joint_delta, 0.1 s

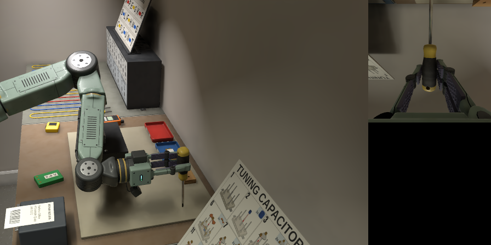R joints -19 108 111 124 -8 -99 -117, 786 -242 175, 100 -1 2, 1 100 0, 32. Torso joints 618. Base. Camera 473 -1078 750, 31 84 -45, 95 -31 7

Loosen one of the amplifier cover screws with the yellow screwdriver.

R528484557487582455468495 B500500500
